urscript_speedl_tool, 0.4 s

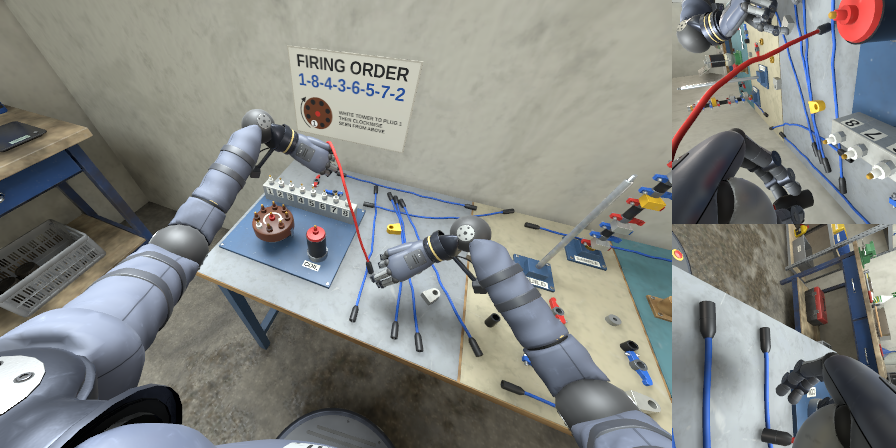R 137 569 346, -21 89 40, -88 0 -47, 56, tips 15 11 124, 24 82 125, 6 83 125, -10 40 66, -21 39 60. L -23 431 612, 39 63 67, -79 -15 60, 8, tips 16 -32 125, 24 -54 125, 6 -57 126, -10 -43 56, -22 -42 51. Base. Camera 637, 0 74 67, 100 0 0

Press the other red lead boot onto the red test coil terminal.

speedl(in_tool([-0.015, 0.010, 0.027, 0.04, -0.01, -0.05]), a=5) # right
rq_move(133) # right
set_thumb([-0.001, 0.012, 0.001]) # right
set_index([0.000, -0.004, 0.001]) # right
set_middle([0.000, -0.003, 0.000]) # right
set_ring([0.000, 0.000, 0.000]) # right
set_little([0.000, 0.000, 0.000]) # right
speedl(in_tool([0.000, 0.000, 0.000, 0.00, 0.00, 0.00]), a=5) # left
rq_move(255) # left
set_thumb([0.000, 0.000, 0.000]) # left
set_index([0.000, 0.000, 0.000]) # left
set_middle([0.000, 0.000, 0.000]) # left
set_ring([0.000, 0.000, 0.000]) # left
set_little([0.000, 0.000, 0.000]) # left
set_base([0.000, 0.000, 0.000])
